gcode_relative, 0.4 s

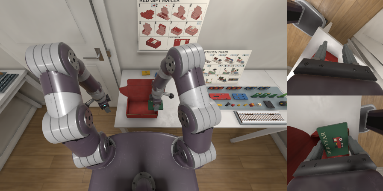R 374 -85 129, -1 -2 -100, -100 -1 1, 78. L 340 252 147, 0 0 -100, 87 50 0, 50. Base. Head 0 57. Camera 12 1 812, 54 0 -84, 0 -100 0

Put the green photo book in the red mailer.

T1 G91 G1 X9.7 Y77.6 Z-28.0 A0.3 B0.1 C-1.2 S74.5
T2 G91 G1 X0.0 Y0.3 Z-0.1
